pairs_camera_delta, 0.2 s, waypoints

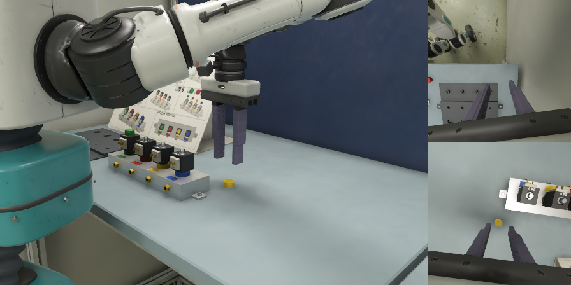R 31 28 898, -1 96 28, -70 -21 69, 44. L -555 -130 1156, -1 96 28, -80 -17 58, 46. Base. Camera 339, 1 -96 -28

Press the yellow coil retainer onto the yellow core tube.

R: position x=+2 y=+18 z=+4 rotation rx=+0.0 ry=+0.1 rz=-0.4 | L: position x=+0 y=+0 z=+0 | base forward=+0 left=+0 turn_left=+0.0
